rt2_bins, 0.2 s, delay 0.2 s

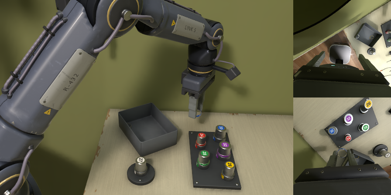R 569 -320 107, 0 0 -100, -99 -11 0, 32. L 446 -10 286, 0 0 -100, 0 -100 0, 110. Camera -46 -632 586, 66 52 -54, 62 -78 0

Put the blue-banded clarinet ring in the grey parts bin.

0 111 158 128 128 128 128 255 128 128 128 128 128 128 0
